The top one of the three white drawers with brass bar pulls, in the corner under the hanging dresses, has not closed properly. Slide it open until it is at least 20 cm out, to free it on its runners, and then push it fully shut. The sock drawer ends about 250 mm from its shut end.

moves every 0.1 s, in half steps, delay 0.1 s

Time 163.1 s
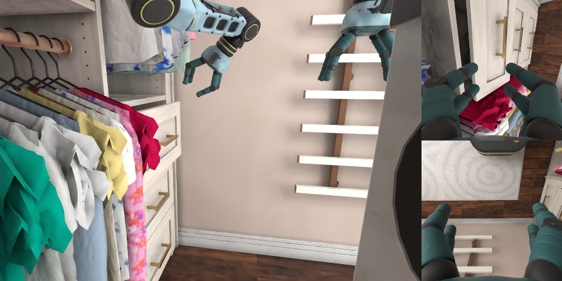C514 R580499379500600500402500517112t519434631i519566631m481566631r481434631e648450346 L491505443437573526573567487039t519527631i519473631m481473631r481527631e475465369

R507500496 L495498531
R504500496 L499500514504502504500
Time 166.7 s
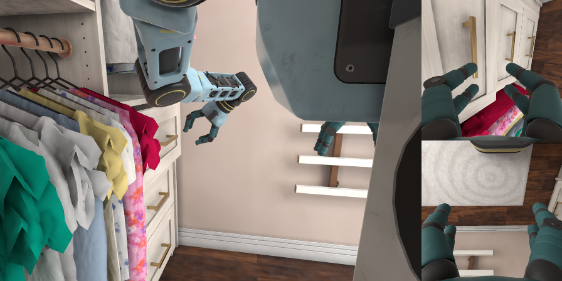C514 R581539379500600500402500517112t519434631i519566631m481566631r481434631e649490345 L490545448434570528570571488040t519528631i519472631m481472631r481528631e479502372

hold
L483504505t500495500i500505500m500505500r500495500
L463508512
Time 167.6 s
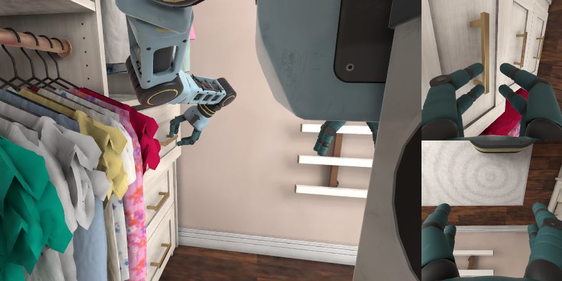C514 R581539379500600500402500517112t519434631i519566631m481566631r481434631e649490345 L474549454434570528570571488021t519518630i519482630m481482630r481518630e475502371

L467526511
L475522509t500504501m500494502r500505502
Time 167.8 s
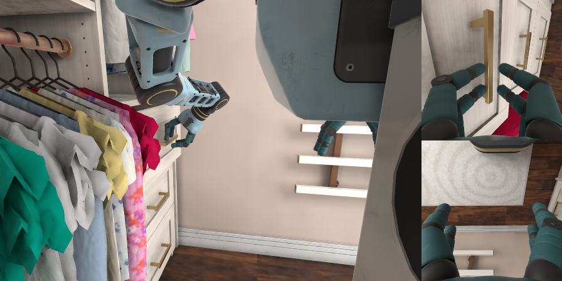C514 R581539379500600500402500517112t519434631i519566631m481566631r481434631e649490345 L469552456434570528569571488018t519517630i519484629m481484629r481516629e475502371

L486514505m500497501
hold
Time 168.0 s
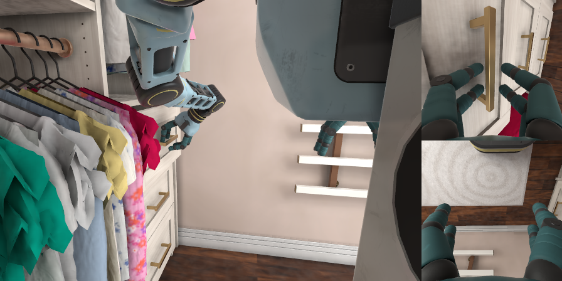C514 R581539379500600500402500517112t519434631i519566631m481566631r481434631e649490345 L467554457434570528569571487025t519521631i519480630m481480631r481520631e475502371

hold
hold
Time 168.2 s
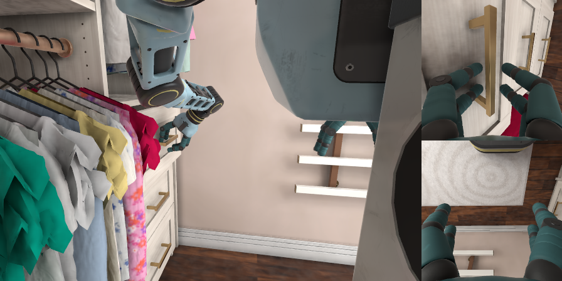C514 R581539379500600500402500517112t519434631i519566631m481566631r481434631e649490345 L466555457434570528569571487026t519521631i519479631m481479631r481521631e475502371

Lt500495500i500504500m500505500r500495500
hold
Lt500495500i500504500m500505500r500495500
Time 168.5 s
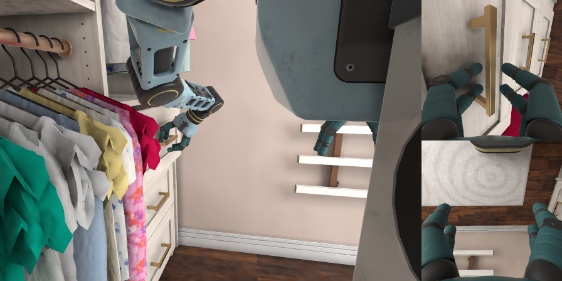C514 R581539379500600500402500517112t519434631i519566631m481566631r481434631e649490345 L466555457434570529569571488024t519520631i519480631m481479631r481520631e475502371

Lt500495500i500504500m500505500r500495500
Lt500495500i500504500m500505500r500495500
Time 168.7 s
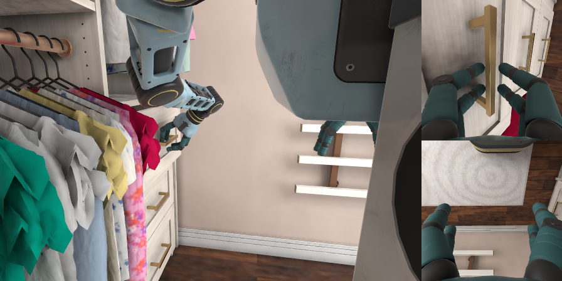C514 R581539379500600500402500517112t519434631i519566631m481566631r481434631e649490345 L466555457434570529569571488018t519516631i519483631m481483631r481516631e475502371

Lt500495500i500504500m500505500r500495500
Lt500495500i500504500m500505500r500495500
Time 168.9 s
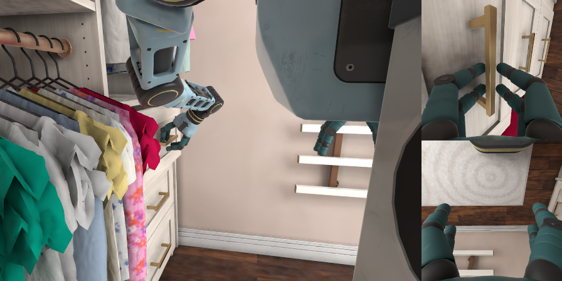C514 R581539379500600500402500517112t519434631i519566631m481566631r481434631e649490345 L466555457434570529569571488012t519513631i519485631m481486631r481514631e475502371

Lt500495500i500504500m500505500r500495500
Lt500495500i500504500m500505500r500495500
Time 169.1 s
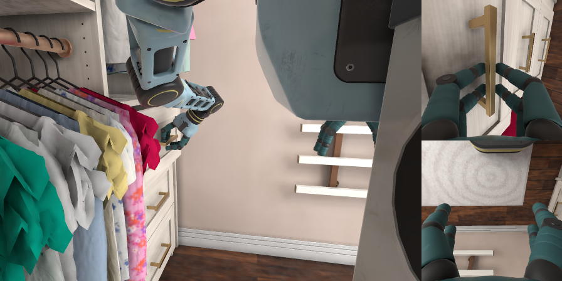C514 R581539379500600500402500517112t519434631i519566631m481566631r481434631e649490345 L466555457434570529569571488007t519510631i519487631m481489631r481511631e475502371

Lt500497500i500504500m500505500r500495500
Lt500495498i500507498m500507497r500493497
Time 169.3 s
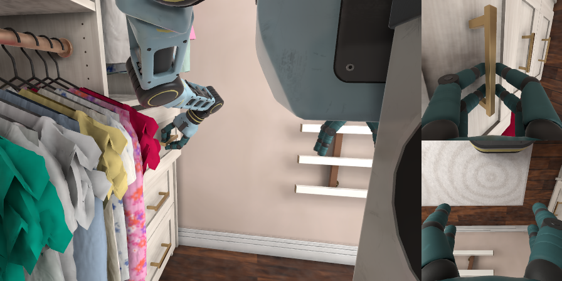C514 R581539379500600500402500517112t519434631i519566631m481566631r481434631e649490345 L466555457434570529569571487003t519508631i519489631m481492631r481508631e475502371

Lt500484491i500523487m500523486r500477486
Lt500475483i500535474m500535472r500465472
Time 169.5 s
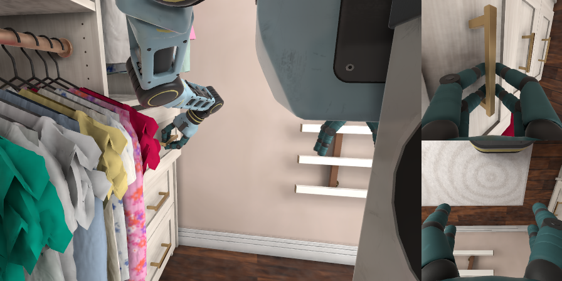C514 R581539379500600500402500517112t519434631i519566631m481566631r481434631e649490345 L466555457434570528569571487001t519507631i519490631m481493631r481506631e475502371

Lt500473481i500537470m500538468r500462467
L516496497i500534472
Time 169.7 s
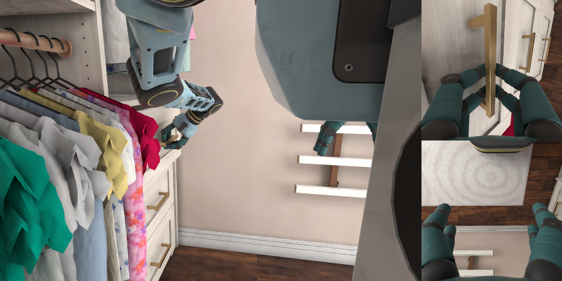C514 R581539379500600500402500517112t519434631i519566631m481566631r481434631e649490345 L465556457434570528569571487000t519503629i519495629m481495630r481505630e475502371

L539492492t500478484i500530476
L566494487i500531475
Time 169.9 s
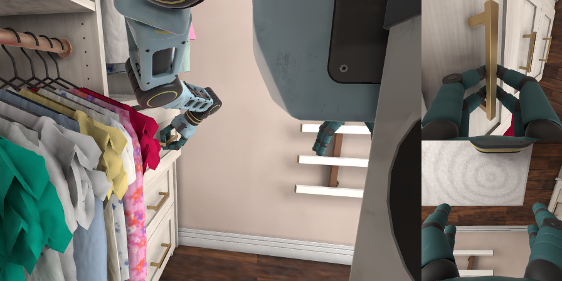C514 R581539379500600500402501517112t519434631i519566631m481566631r481434631e649490345 L465556457434570528570571488000t519502628i519498627m481495630r481504630e475502371

L596492481i500531474
L621492480t500479485e549502510
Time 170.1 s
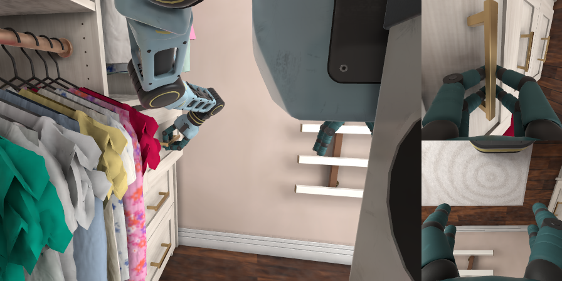C514 R581539379500600500402500517112t519434631i519566631m481566631r481434631e650490345 L468556456434570527570571488000t518500627i519498627m481495630r481504630e477503371

L637494476e562500512
L644496475e574498511
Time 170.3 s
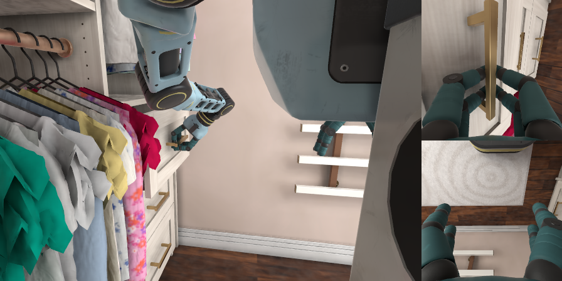C514 R581539379500600500402500517112t519434631i519566631m481566631r481434631e650490345 L477556455434570527570571488000t518501628i519498627m481495630r481504630e481503372

L646496474e586496509
L640496474
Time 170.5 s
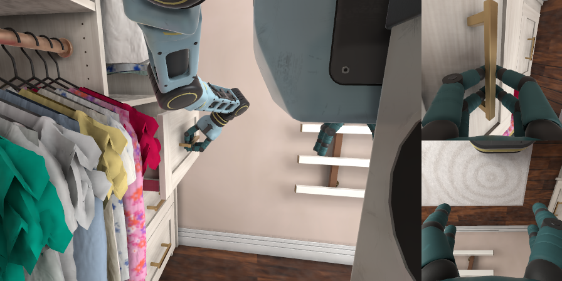C514 R581539379500600500402500517112t519434631i519566631m481566631r481434631e650490345 L488556453434570527570571488000t518501628i519497627m481495630r481504630e487504373

L630496477
L612498481501502499500
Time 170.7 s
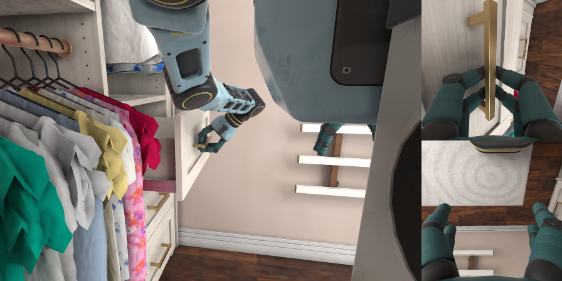C514 R581539379500600500402500517112t519434631i519566631m481566631r481434631e650490345 L500556451434570528569571488000t517500628i519497627m481495630r481504630e495503373

L587498484
L562498488t502479485
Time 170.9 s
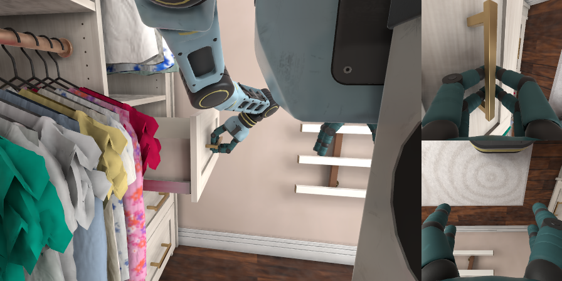C514 R581539379500600500402500517112t519434631i519566631m481566631r481434631e649490345 L510556449434570528570571488000t517500628i519497627m481495630r481504630e502503373

hold
L520496495i500535471
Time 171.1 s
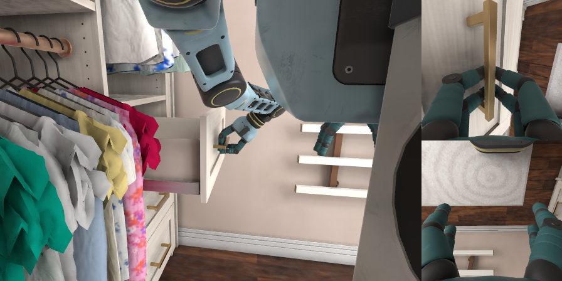C514 R581539379500600500402500517112t519434631i519566631m481566631r481434631e649490345 L515557448434570528570571488000t516500627i519495628m481495630r481504630e507502373

hold
hold
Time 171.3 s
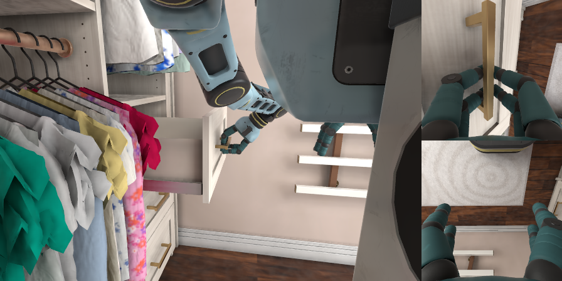C514 R581539379500600500402500517112t519434631i519566631m481566631r481434631e649490345 L516557448434570528570571488000t517499627i519494629m481495630r481504630e508502372

L497496500i500537469
L481496503
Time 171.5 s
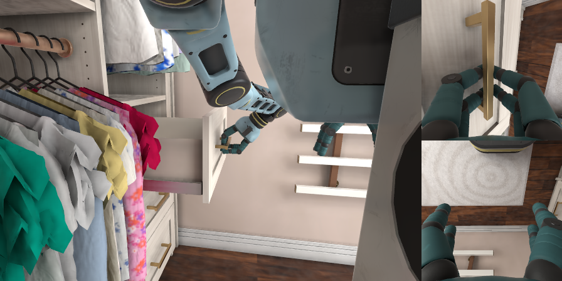C514 R581539379500600500402500517112t519434631i519566631m481566631r481434631e649490345 L516557448434570528570570488000t517500627i519493630m481495630r481504630e508502372

L456496507
L431496510i500537469
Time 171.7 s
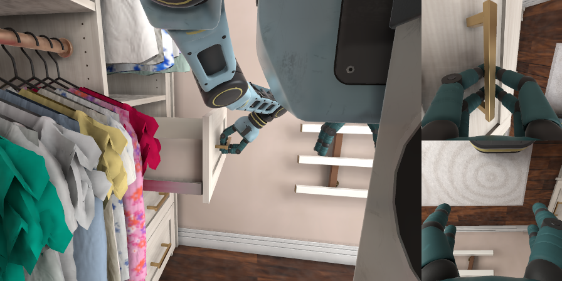C514 R581539379500600500402500518112t519434631i519566631m481566631r481434631e649490345 L515557448434570528570570487000t517501628i519493630m481495630r481504630e507502373

L406496515
L381496518r500461467
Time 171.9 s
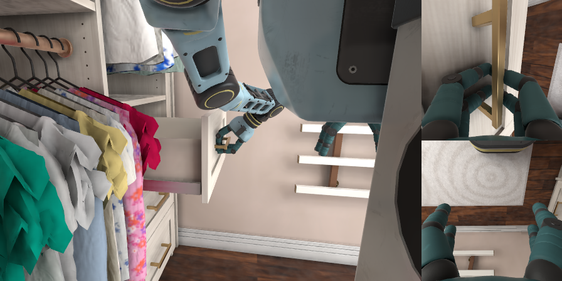C514 R582539379500600500402500518112t519434631i519566631m481566631r481434631e650490345 L510557449434570529570571487000t517502628i519493630m481497629r481506630e502503373

L367496520
L364496519e409492498
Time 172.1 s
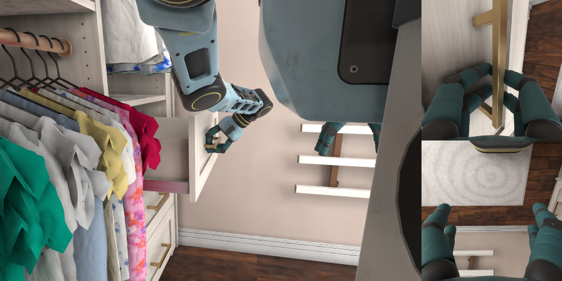C514 R581539379500600500402500517112t519434631i519566631m481566631r481434631e649490345 L500557451434570528570571487000t517502628i519493630m481497629r481506630e496504373

L369496518
L374496519
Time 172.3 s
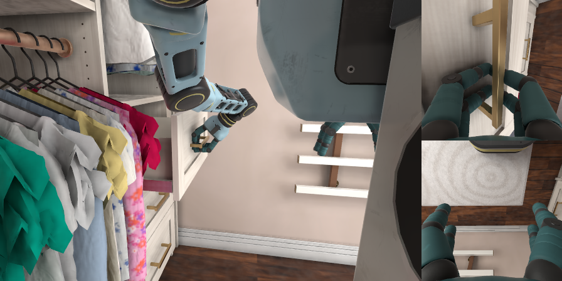C514 R581539379500600500401500517112t519434631i519566631m481566631r481434631e649490345 L489557453434570528570571487000t517502628i519493630m481497629r481506630e488504373

R502502496 L384496518
L390496515
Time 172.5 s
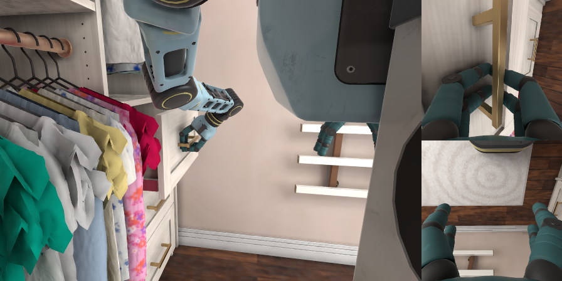C514 R581539379500600500402500517112t519434631i519566631m481566631r481434631e649490345 L479557455434570528570571487000t517502628i519493630m481497629r481506630e482503372

L397496514
L404496513
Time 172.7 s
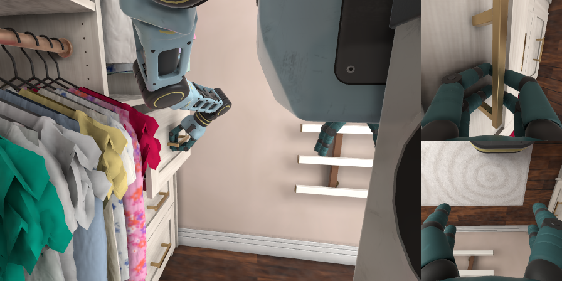C514 R581539378500600500402500517112t519434631i519566631m481566631r481434631e649490345 L470557456434570528570571487000t517502628i519493630m481497629r481506630e478503371

R499500499 L414496512
L423496510
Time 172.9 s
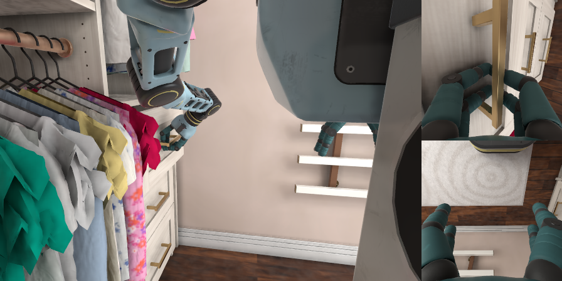C514 R581539378500600500402500517112t519434631i519566631m481566631r481434631e650490345 L463557458434570528570571487000t517502628i519493630m481497629r481506630e475502371

L432496508
L442496507
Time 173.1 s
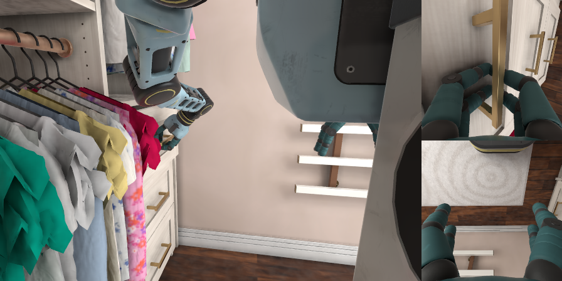C514 R581539379500600500402500517112t519434631i519566631m481566631r481434631e649490345 L457557459434570528570571487000t517502628i519493630m481497629r481506630e474502371

L450496504
L459496502
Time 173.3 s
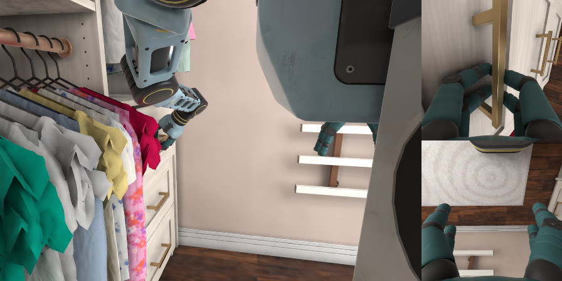C514 R581539379500600500402500517112t519434631i519566631m481566631r481434631e649490345 L453557459434570528570571487000t517502628i519493630m481497629r481506630e473501371

L472496501
L480496499
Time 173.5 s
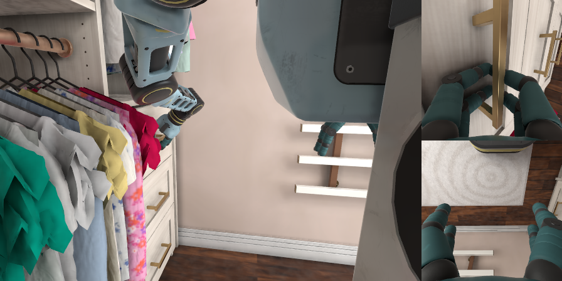C514 R581539379500600500402500517112t519434631i519566631m481566631r481434631e649490345 L451557460434570528570571487000t517502628i519493630m481498628r481506631e472501371

Lt502477484m500534471
Lr500460466
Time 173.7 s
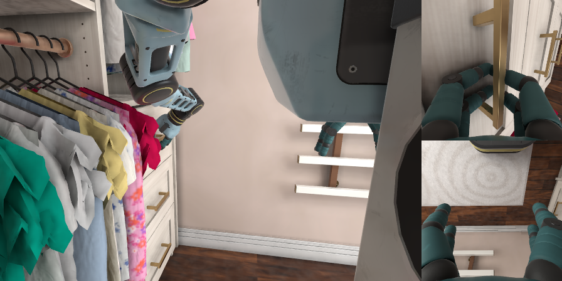C514 R581539378500600500402500517112t519434631i519566631m481566631r481434631e649490345 L451557460434570528570571487000t517502628i519494630m481498628r481507631e472501371

L483496499
Li500536470m500533472r500460466
L492496497t501486491i500526481m500523483r500470478
L502496496t501506500i500502496m500498498r500496494
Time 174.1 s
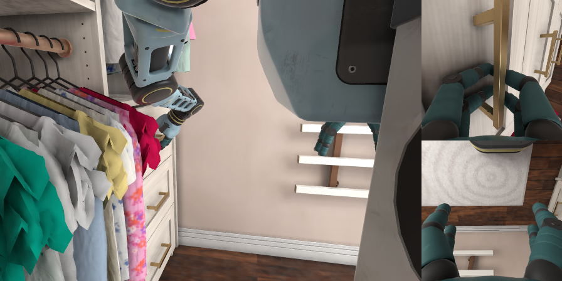C514 R581539379500600500402500517112t519434631i519566631m481566631r481434631e649490345 L450556460434570528569571487000t517502628i519494630m481498628r481507631e472501371

L509496495t501521503i500483501m500479503r500515500
L515498492t501522504i500481502m500475504r500517501
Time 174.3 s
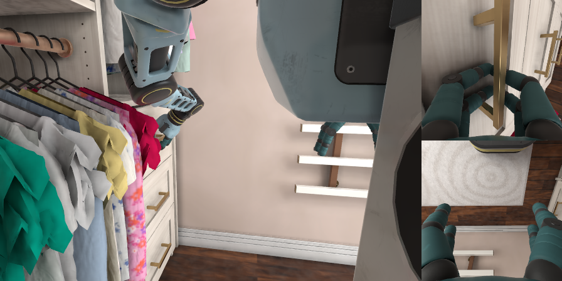C514 R581539379500600500402500517112t519434631i519566631m481566631r481434631e649490345 L450556460434570528569571487000t517504628i519494629m481498627r481508631e472501371

L516500494t501517502m500473504r500515501
L516498497t501506500i500487501m500475503
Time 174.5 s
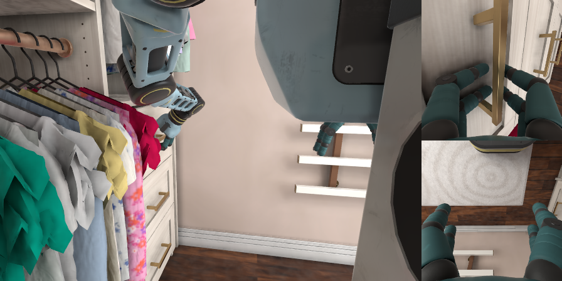C514 R581539378500600500401500517112t519434631i519566631m481566631r481434631e649490345 L452556459434570529570571488018t518520631i519486630m481490628r481517631e472501370

L517492495t501501500i500490501m500477502e497490503
R499502499 L519482491i500495500m500480502r500501500
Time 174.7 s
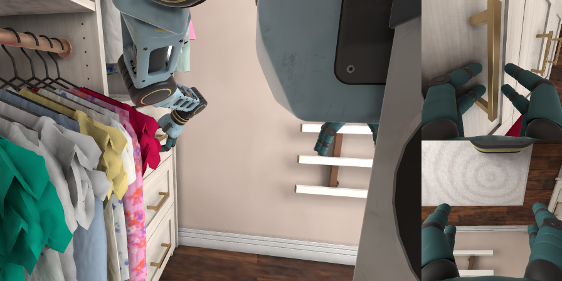C514 R581539378500600500402500517112t519434631i519566631m481566631r481434631e649490345 L454556459434570529570571488033t518526631i519477631m481481629r481524631e472501370

L528468483i500500501m500484501
L541456480i500502500m500488501
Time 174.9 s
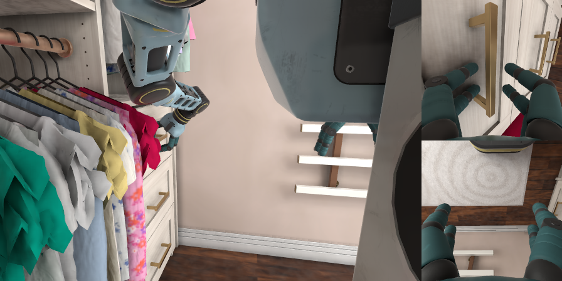C514 R581539379500600500402500517112t519434631i519566631m481566631r481434631e649490345 L456555458434570529570571488037t519526631i519473631m481472630r481525631e471501370

L555442475m500500501
L567432472m500510501
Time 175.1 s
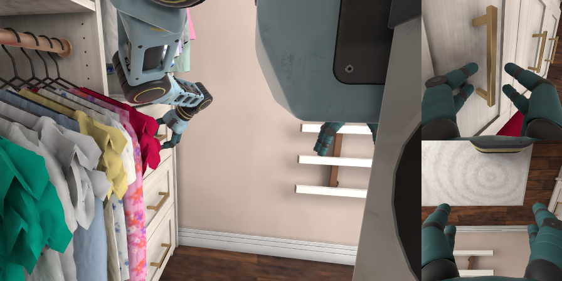C514 R581539378500600500402500517112t519434631i519566631m481566631r481434631e649490345 L459551457434570529570571488036t519525631i519474631m481462631r481525631e469500370

L570426470m500512500
L570428470m500510499
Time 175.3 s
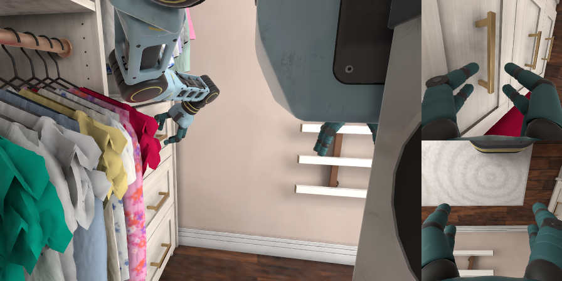C514 R581539378500600500402500517112t519434631i519566631m481566631r481434631e649490345 L464545455435570529570570488035t519525631i519474631m481465632r481525631e468500369

L558440475
L545456481
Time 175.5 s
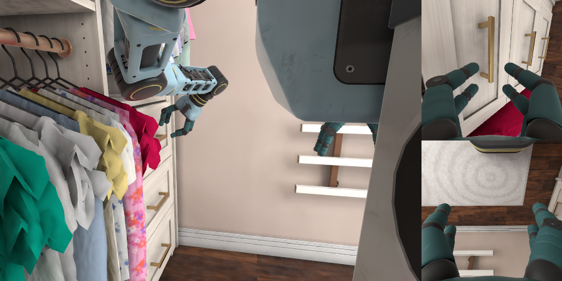C514 R581539378500600500402500517112t519434631i519566631m481566631r481434631e649490345 L471539452435570529570570488035t519525631i519474631m481472631r481525631e468499370

L528474489m500501500
L513488494
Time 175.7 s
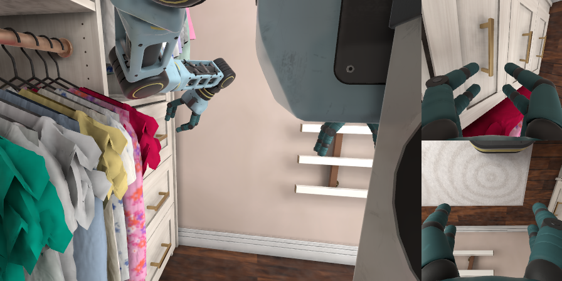C514 R581539378500600500402500517112t519434631i519566631m481566631r481434631e649490345 L475534450435570529570570488035t519525631i519474631m481475631r481525631e468498370

hold
hold
